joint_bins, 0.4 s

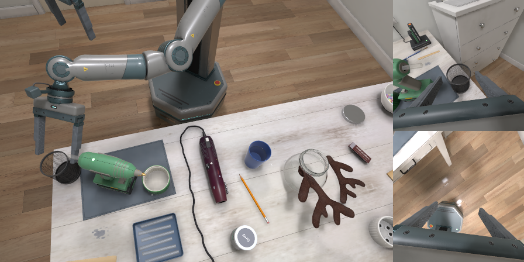R joints 94 34 -82 112 -83 98 -101, 544 -132 219, 0 0 -100, 0 -100 0, 128. L joints 62 1 -47 60 2 -78 56, 916 87 109, 72 22 -66, 30 -96 0, 103. Torso joints 644. Camera 936 560 772, -42 -20 -88, -51 86 5

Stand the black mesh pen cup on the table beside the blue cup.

128 128 128 128 128 128 128 255 132 123 129 104 127 146 127 205 128
